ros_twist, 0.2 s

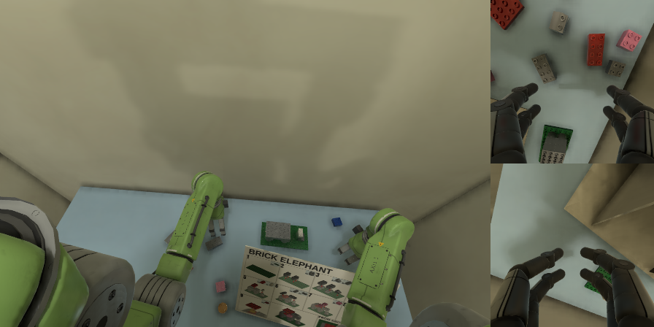R 357 -313 130, 0 0 -100, -56 83 0, 24, tips 18 -20 146, 18 20 146, -18 20 146, -18 -19 146. L 408 171 103, 0 -3 -100, 96 27 -1, 102, tips 18 59 147, 18 -59 147, -18 -58 147, -18 58 147. Base. Camera 103 12 929, 57 10 -81, 17 -99 0

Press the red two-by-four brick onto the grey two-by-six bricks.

right_twist: {linear: {x: 0.000, y: 0.000, z: 0.000}, angular: {x: 0.00, y: 0.00, z: 0.00}}
right_gripper: {position: 0.024}
right_thumb: {thumb_x: 0.000, thumb_y: 0.000, thumb_z: 0.000}
right_index: {index_x: 0.000, index_y: 0.000, index_z: 0.000}
right_middle: {middle_x: 0.000, middle_y: 0.000, middle_z: 0.000}
right_ring: {ring_x: 0.000, ring_y: 0.000, ring_z: 0.000}
left_twist: {linear: {x: -0.009, y: 0.203, z: -0.075}, angular: {x: 0.02, y: -0.03, z: 0.16}}
left_gripper: {position: 0.102}
left_thumb: {thumb_x: 0.000, thumb_y: 0.000, thumb_z: 0.000}
left_index: {index_x: 0.000, index_y: 0.000, index_z: 0.000}
left_middle: {middle_x: 0.000, middle_y: 0.000, middle_z: 0.000}
left_ring: {ring_x: 0.000, ring_y: 0.000, ring_z: 0.000}
cmd_vel: {linear: {x: 0.000, y: 0.000}, angular: {z: 0.00}}
